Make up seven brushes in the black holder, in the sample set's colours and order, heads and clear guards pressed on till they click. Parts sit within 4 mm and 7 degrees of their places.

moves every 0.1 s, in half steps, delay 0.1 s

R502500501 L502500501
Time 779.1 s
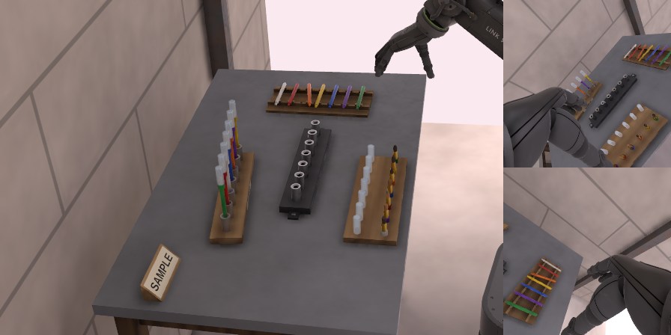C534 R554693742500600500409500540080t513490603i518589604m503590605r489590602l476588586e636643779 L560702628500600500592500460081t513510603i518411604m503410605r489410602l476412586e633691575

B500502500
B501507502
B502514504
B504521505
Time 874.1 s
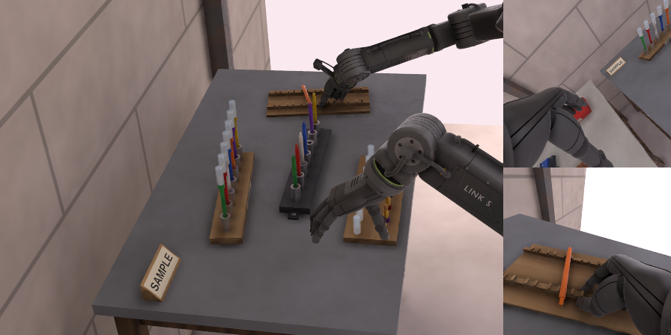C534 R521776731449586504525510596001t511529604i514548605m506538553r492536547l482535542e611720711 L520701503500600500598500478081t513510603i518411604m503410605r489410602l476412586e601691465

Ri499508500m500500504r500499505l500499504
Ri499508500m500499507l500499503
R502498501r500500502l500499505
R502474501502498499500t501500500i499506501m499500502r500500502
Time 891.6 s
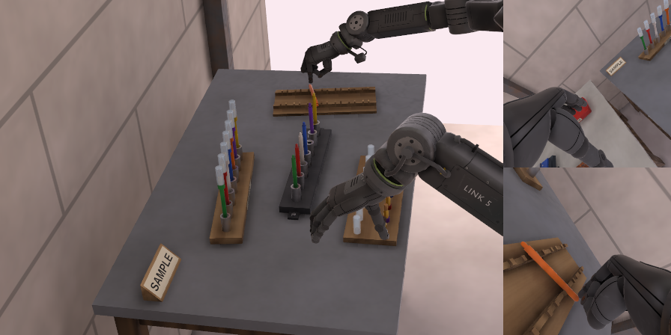C534 R516770754473595514404474489000t518537568i514540605m505537563r492534555l481532551e609712714 L520701503500600500598500478081t513510603i518411604m503410605r489410602l476412586e601691465

R496506499
R498506501
R500508500
R502512499
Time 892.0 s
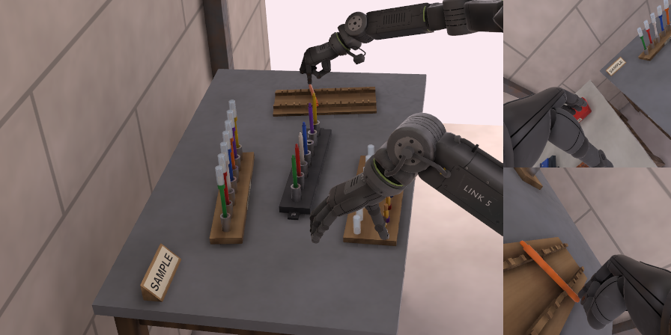C534 R515771754473595514404474489000t518537568i514540605m505537563r492534555l481532551e607713713 L520701503500600500598500478081t513510603i518411604m503410605r489410602l476412586e601691465

R502514499
R502514501
R502518501
R502520501
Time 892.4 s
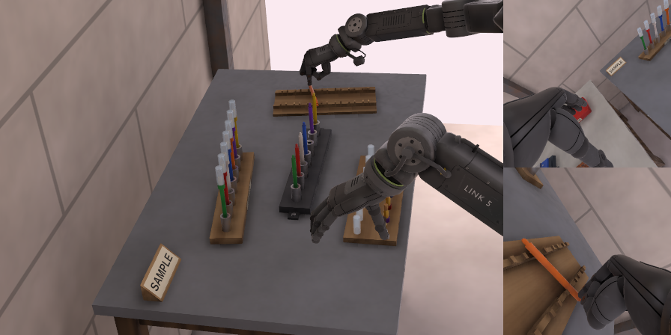C534 R515772754472595514404474489000t518537568i514540605m505537563r492534555l481532551e607714712 L520701502500600500598500478081t513510603i518411604m503410605r489410602l476412586e601691465

Ri500501500
hold
hold
R498508501
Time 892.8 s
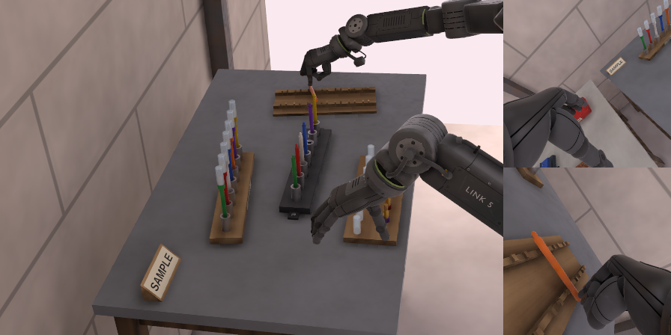C534 R516774754472595515404474488000t518537567i515539604m505537563r492534555l481532551e606715712 L520702502500600500598500478081t513510603i518411604m503410605r489410602l476412586e602691465

hold
hold
hold
Ri500502501
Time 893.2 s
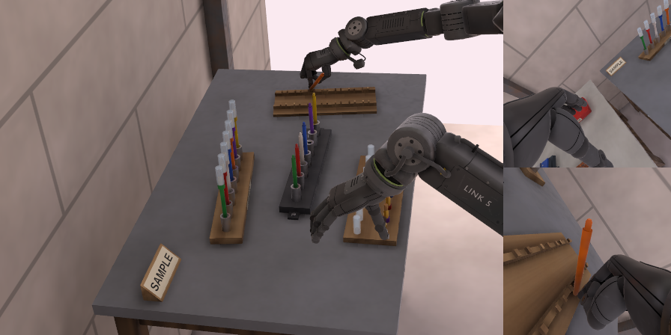C534 R515775754473595514404474489000t518537568i515538604m505537563r492534555l481532551e606715711 L520701503500600500598500478081t513510603i518411604m503410605r489410602l476412586e601691465

R500498500
hold
hold
hold
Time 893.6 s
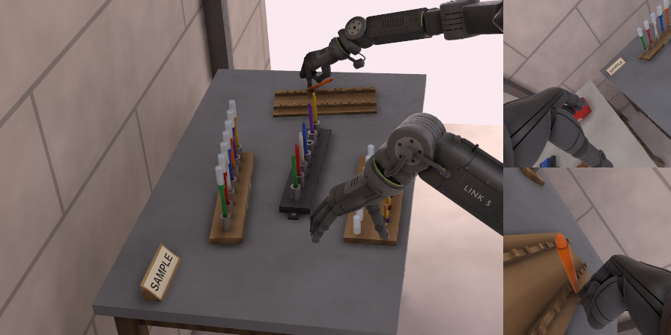C534 R515774754473595514404474489000t518537568i515540605m505537563r492534555l481532551e606715712 L520701503500600500598500478081t513510603i518411604m503410605r489410602l476412586e601691465

R502500499
R502498499
R504498499
R504496499
hold
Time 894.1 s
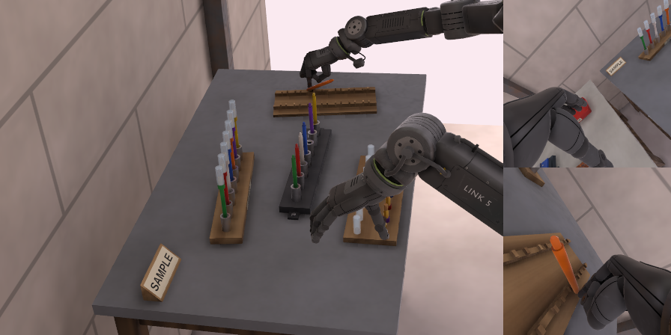C534 R515774754473595514404474489000t518537568i515540605m505537563r492534555l481532551e606715712 L520701503500600500598500478081t513510603i518411604m503410605r489410602l476412586e601691465

R502496499
R502496499
R502496499
R502496499e501490504
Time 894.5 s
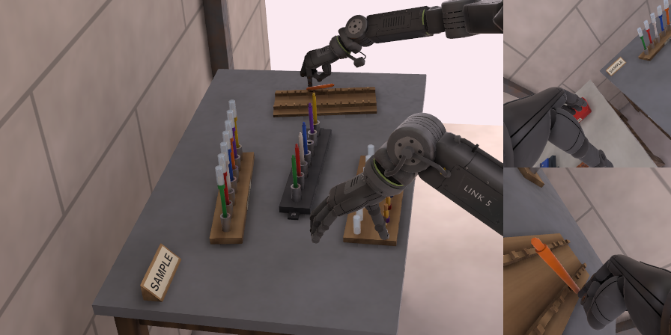C534 R516773754473595514404474489000t518537568i515540605m505537563r492534555l481532551e607714712 L520701503500600500598500478081t513510603i518411604m503410605r489410602l476412586e601691465

hold
R502496499
R502496499
R502494499
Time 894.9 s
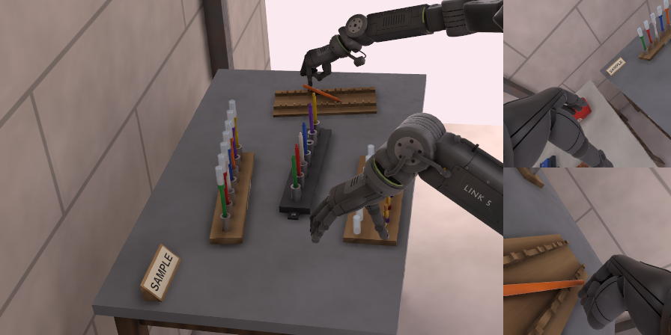C534 R516773754473595514404474489000t518537568i515540605m505537563r492534555l481532551e607713713 L520701503500600500598500478081t513510603i518411604m503410605r489410602l476412586e602691465

hold
R502494499
R501492498
R502488499
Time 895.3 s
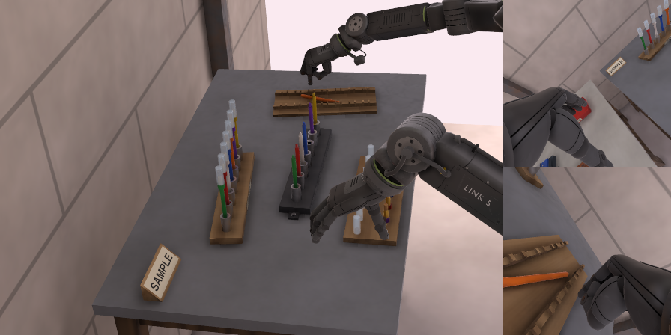C534 R516772754473595515404474489000t518537568i515540605m505537563r492534555l481532551e607712713 L520701503500600500598500478081t513510603i518411604m503410605r489410602l476412586e602691465

R502486499
R502478499
R502472499
R502476499
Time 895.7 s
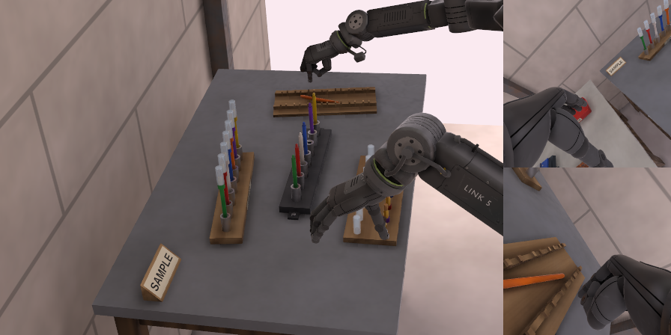C534 R516769754473595514404474489000t518537568i515540605m505537563r492534555l481532551e609711714 L520701503500600500598500478081t513510603i518411604m503410605r489410602l476412586e602691465

hold
hold
hold
hold
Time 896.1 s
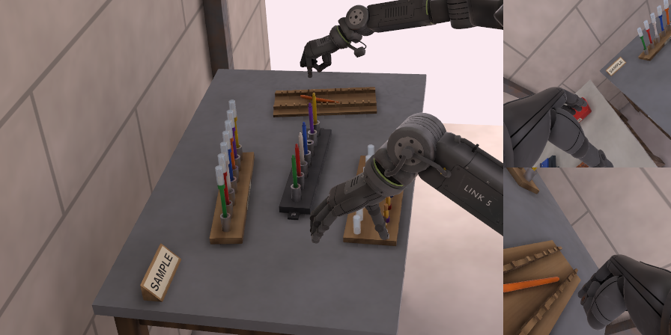C534 R516766754473595514404474489000t518537568i515540605m505537563r492534555l481532551e610709715 L520701503500600500598500478081t513510603i518411604m503410605r489410602l476412586e602691465

Rt500501502i499503501
Rt499499515i498514503
Rt497484532i497532503
Rt496464534i499541499
Rt496456521i500535497l501501499
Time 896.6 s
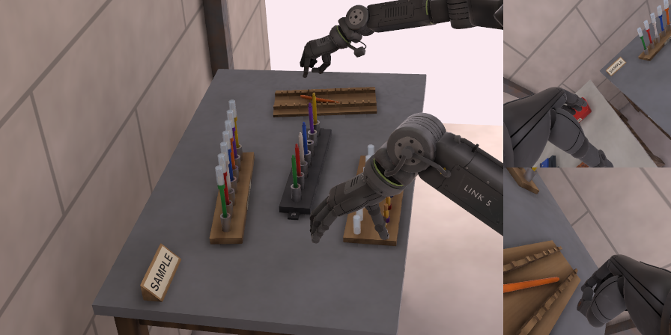C534 R516766754473595514404474489005t516531591i512561608m505537563r492534555l481532551e610709715 L520701503500600500598500478081t513510603i518411604m503410605r489410602l476412586e602691465

Rt498468506i501521496
Rt499483498i500510497
Rt500493498
hold
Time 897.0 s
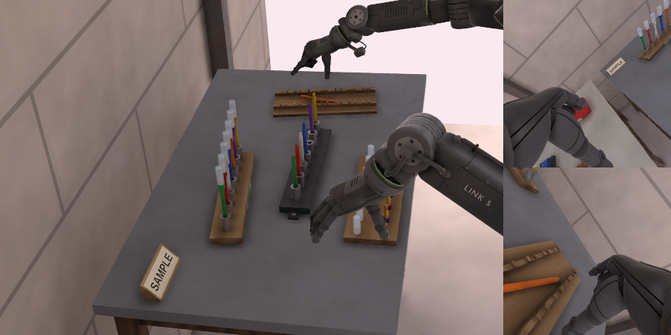C534 R516766754473595514404474489058t513492604i513588604m505537563r492534555l482533550e610709715 L520701503500600500598500478081t513510603i518411604m503410605r489410602l476412586e602691465

hold
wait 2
R503498489504488499500t500508502i500497501
R506498478510476499500t500513501i500491501
R508496475514466498500t500516501i500488501
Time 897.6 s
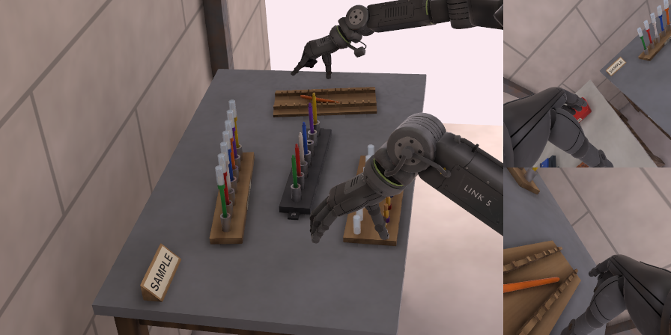C534 R516766753473595514404474487058t513491603i513587605m505537563r492534555l482533550e610709715 L520701503500600500598500478081t513510603i518411604m503410605r489410602l476412586e602691465

R508498477516462498500t500512500i500489500
R507498481516460498500t500511500i500491500
R506500482518458497500t500513500i500490500
R506500484518458497500t500512500i500490500
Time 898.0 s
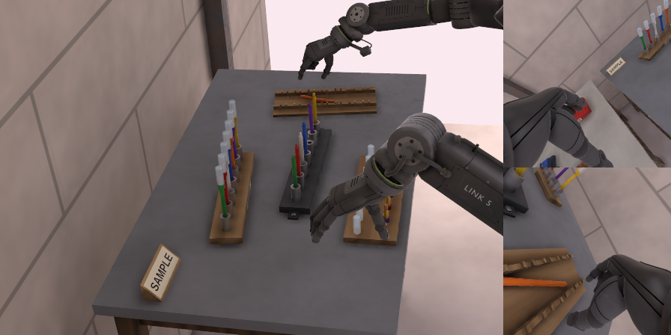C534 R517765749470594517409478465034t513508605i513572606m505537563r492534555l482533550e611710715 L520701503500600500598500478081t513510603i518411604m503410605r489410602l476412586e602691465

R506500484518460497500t500509500i500490500
R508500483516460498500t500509500i500488500
R508500483515460496500t500501499i500496499m500500499
R508500483515460496500t500506499i500492498m501500498r500500498l500500499
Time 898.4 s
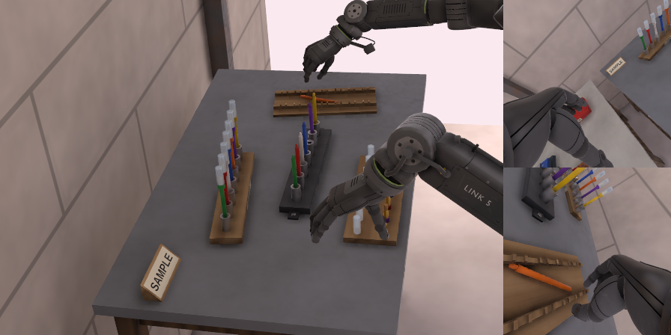C534 R518765747467592519421484441015t513520605i513560606m505536563r492534555l482533550e608710714 L520701503500600500598500478081t513510603i518411604m503410605r489410602l476412586e602691465

R506500484518460497500t500503500i500496500m501500500r500500501l500500501
R506500484518460497500t500502500i500497500r499500500l501500500
R507502480516460498500t500503499i500495499m500500498r500500498l500500499
R509508473514466496500t500499500i500499500m499500500r501500500l501500500e496494501
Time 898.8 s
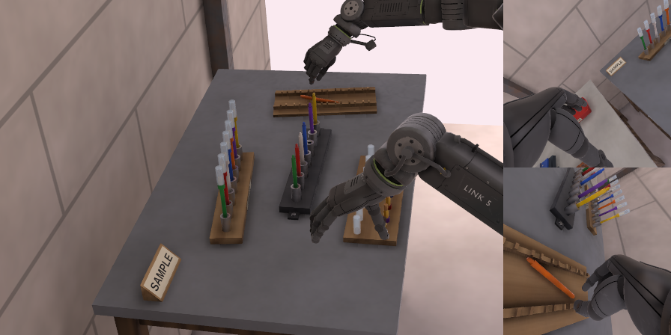C534 R519765744464591521437493423008t513524604i513554605m506536562r491534555l482533550e605710713 L520701503500600500598500478081t513510603i518411604m503410605r489410602l476412586e602691465

R510512468512474497500t500503499i500496499m499500500r501500500l500500499e510494506
R510512475508484498500t500499501i500502501r500500501l500500501
Rt500502500i500499500
Rt500504499i501496499m500500498r499500498l500500499
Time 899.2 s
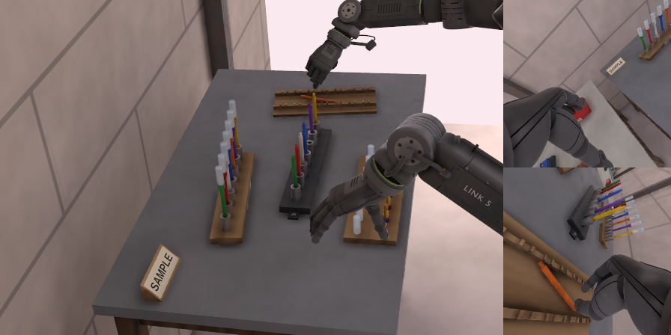C534 R520766739462590521451500413005t513526604i513551605m505536562r492534555l482533549e606709714 L520702503500600500598500478081t513510603i518411604m503410605r489410602l476412586e601691465

Rt499500500i500501500m500500501r500500501l500500501
Rr500500501
Ri499504501l500500501
R502504499t500497501i499504501
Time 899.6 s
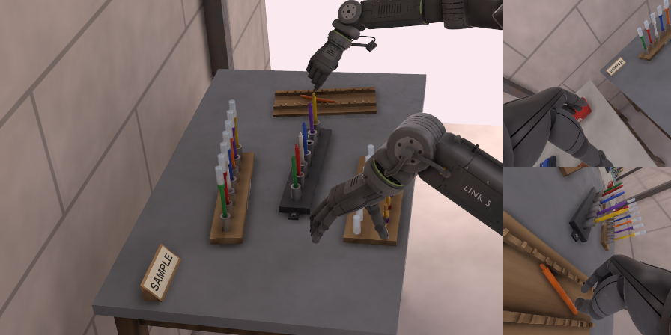C534 R520767739462590521452500412004t513527604i513551605m505536562r492534555l482533550e606709714 L520701503500600500598500478081t513510603i518411604m503410605r489410602l476412586e601691465

R502512499
R502520499
R500524500t500499500
R500524500
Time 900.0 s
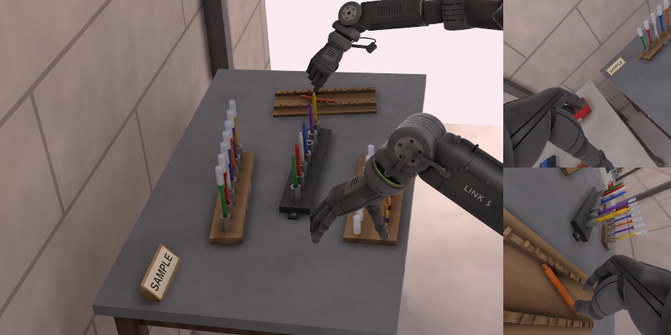C534 R520768739462590521452500412009t512524605i513555606m505536563r492534556l482533550e606710714 L520701503500600500598500478081t513510603i518411604m503410605r489410602l476412586e601691465

R500522500
R502516501
R502510499
hold
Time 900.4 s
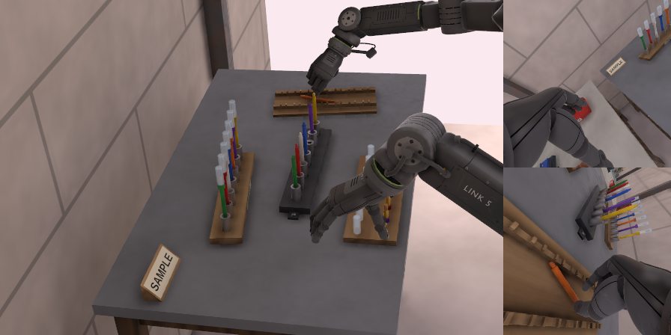C534 R520772739462590521452500412009t512524605i513555606m505536563r492534556l482533550e604712712 L520701503500600500598500478081t513510603i518411604m503410605r489410602l476412586e601691465

hold
hold
R502508501
R503516503
R503520503
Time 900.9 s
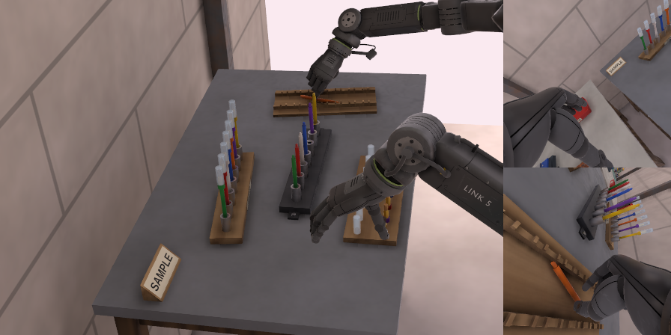C534 R520773739462590521452500412009t512524605i513555606m505536563r492534556l482533550e604712712 L520701503500600500598500478081t513510603i518411604m503410605r489410602l476412586e601691465

R502518501
R502512501
R502508499
hold
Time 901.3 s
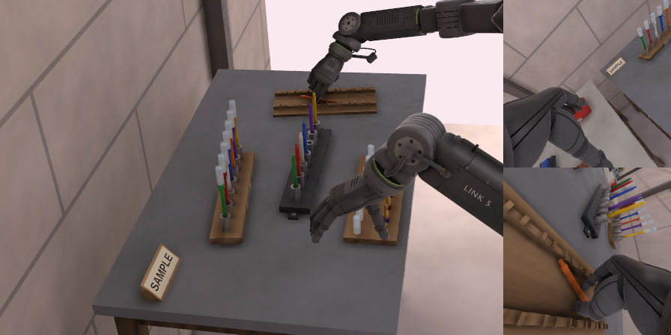C534 R520776739462590521452500412009t512524605i513555606m505536563r492534556l482533550e603714711 L520701503500600500598500478081t513510603i518411604m503410605r489410602l476412586e601691465

hold
Rt500503500i500496500
Rt500506500i501494500
Ri501493500
Rt500505500i501492499
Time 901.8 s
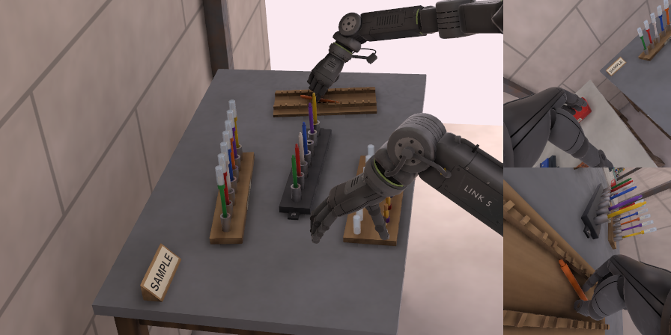C534 R520776739462590521452500412006t512526605i513553606m505536563r492534556l482533550e603714711 L520701502500600500598500478081t513510603i518411604m503410605r489410602l476412586e601691465

Rt500505500i501491499
Rt500505500i501491499
Ri501494499
R502498501t501504498i502492497m500500499r500500499l501500499
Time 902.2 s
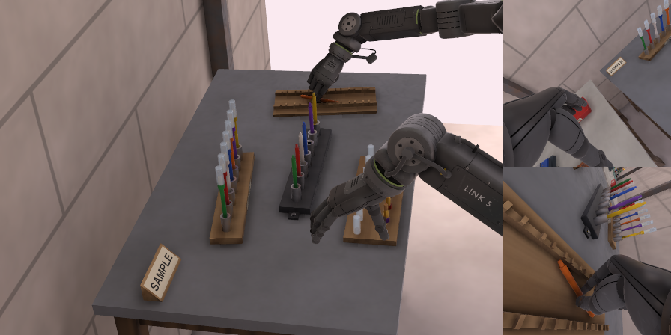C534 R520776739462590521452500412000t512531605i513549607m505536563r492534556l482533550e603714711 L520701502500600500598500478081t513510603i518411604m503410605r489410602l476412586e601691465

R502490501t501507497i501492497m500500497r500500497l501500498
R503480503
R502476501i500497499m500500497l500500498
R502482501t501508498i501495498m500500497r500500498l500500498
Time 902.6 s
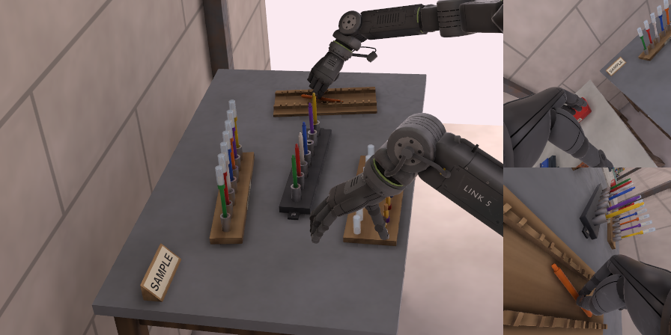C534 R520774739462590521452500412000t512532604i514541605m505536560r492534553l482533549e604713712 L520701503500600500598500478081t513510603i518411604m503410605r489410602l476412586e601691465

Rt501509498r500500498l500500498
Rm500500498
Rt501508498i500498499r500501499l500501499
Rt501506499i500499500m500500501r500501500l500501500
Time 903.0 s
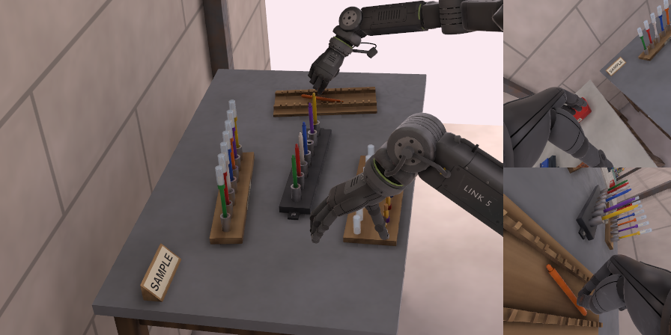C534 R521772739462590521452500412000t511532605i515540604m505537557r492534551l482533546e605712713 L520701503500600500598500478081t513510603i518411604m503410605r489410602l476412586e601691465

Rm500500502r500501501l500500501
Ri500499500m500500503r500500502l500499502
Rt502507498i501496498
Rt502507498m501500500
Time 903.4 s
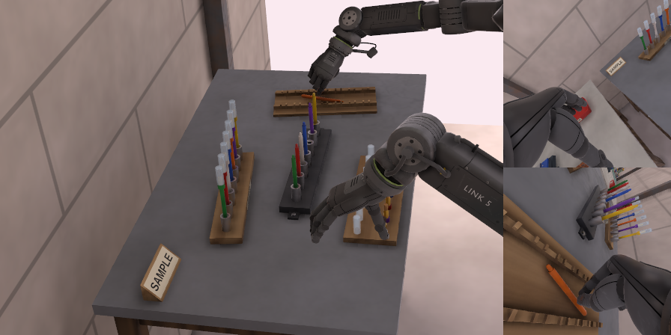C534 R521772739462590521452500412000t511534605i514542605m505536559r492534552l482533547e605712713 L520701503500600500598500478081t513510603i518411604m503410605r489410602l476412586e601691465

Rt502505498i501497499
Rt501499499i499504500m500500501r500500501
Rt501492500i499512501m500500503r500500502l500500501
Rt500490500i498514501
Rt500492500i499511500m500500502r500500502l500500501
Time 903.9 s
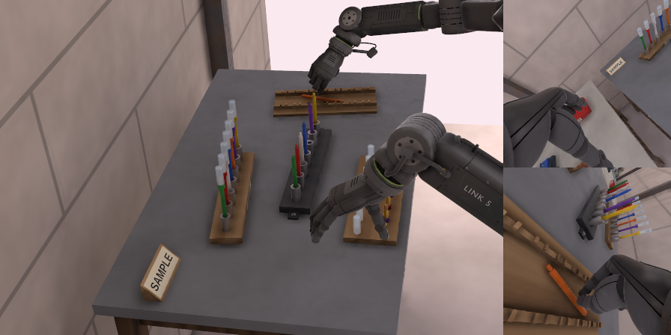C534 R521772739462590521452500412000t512531604i514544606m505536561r492534554l482533548e605712713 L520701503500600500598500478081t513510603i518411604m503410605r489410602l476412586e601691465

Rl501500501
hold
hold
R501502502500496500500
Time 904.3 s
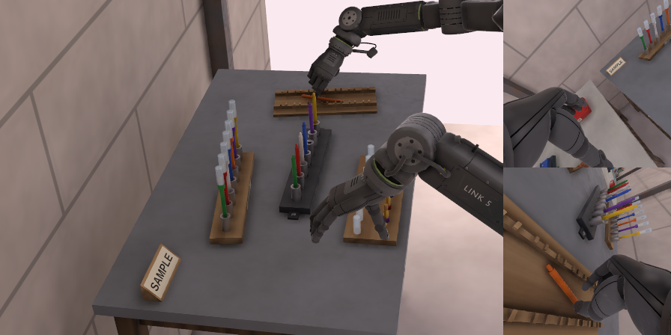C534 R521772739462590521452500412009t512524604i513555606m505536563r492534556l482533550e605712712 L520701503500600500598500478081t513510603i518411604m503410605r489410602l476412586e601691465

R501504504500490500500
R501510504500488500500
R501514504t500501500
R501518502
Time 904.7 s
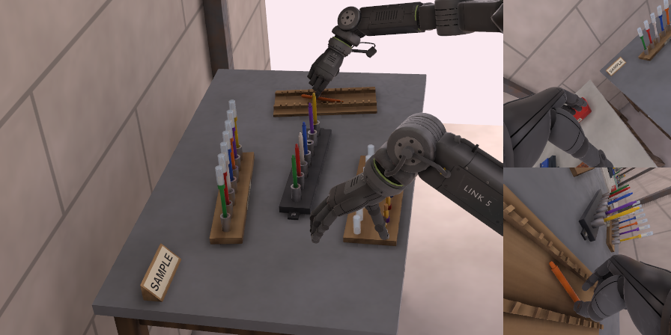C534 R520773740461590519457500410009t512523604i513555606m505536563r492534556l482533550e602712711 L520701503500600500598500478081t513510603i518411604m503410605r489410602l476412586e601691465

R502518501
R502518499
R502516499
hold
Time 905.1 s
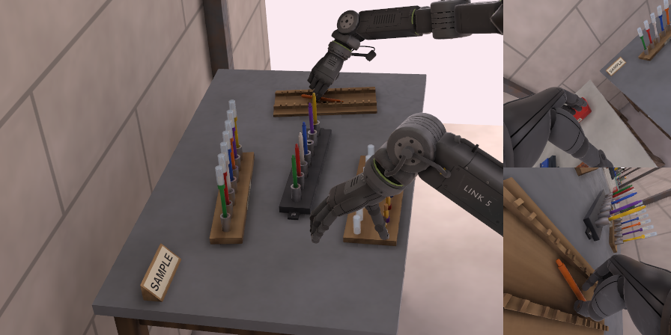C534 R521776740461590518457500410008t512524604i513555606m505536563r492534556l482533550e599714710 L520701503500600500598500478081t513510603i518411604m503410605r489410602l476412586e601691465

R502508499
hold
Rt500502500i500497500
Rt501505500i501495500
Ri501494500
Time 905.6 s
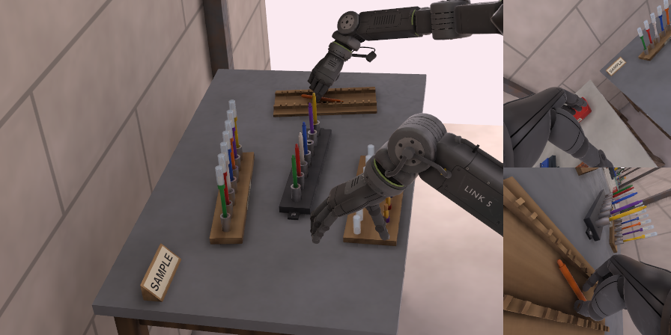C534 R521776740460590518457500410007t512525604i513554606m505536563r492534556l482533550e599714709 L520701502500600500598500478081t513510603i518411604m503410605r489410602l476412586e601691465

Rt500505500i501493500
Rt500504500i501492499
Rt500504500i501491499
Rt500504500i501490498
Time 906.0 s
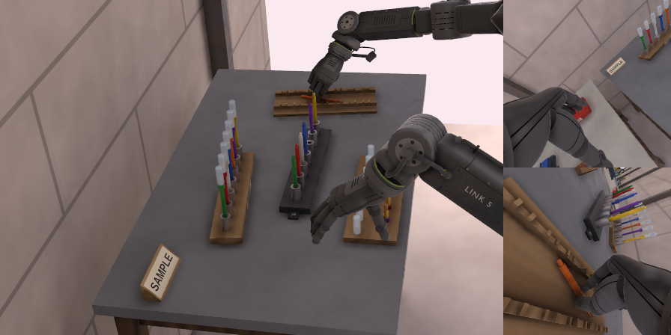C534 R520776740460590518457500410000t513531604i513551607m505536563r492534556l482533550e599714709 L520702502500600500598500478081t513510603i518411604m503410605r489410602l476412586e601691465

Rt500504500
Rt500503499
Rt501506497i502488496m500500498r500500498l500500499
Rm500500497l500500498
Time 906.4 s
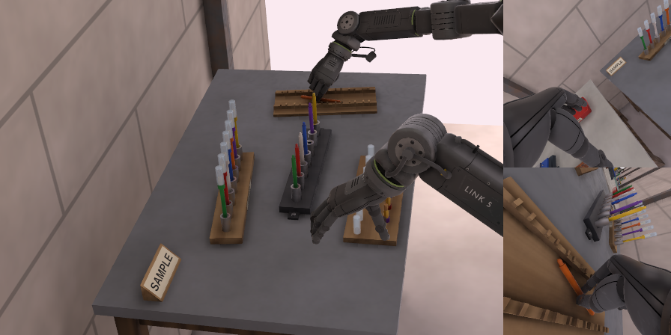C534 R520776740460590518457500410000t513533605i513550607m505536562r492534556l482533550e599714709 L520702502500600500598500478081t513510603i518411604m503410605r489410602l476412586e601691465

R501502504t501507498i502487496r500500497
R503496503m500500497l500500498
R503490503m500500497r500500498l500500498
R502484501t500507498i501491497r500500498
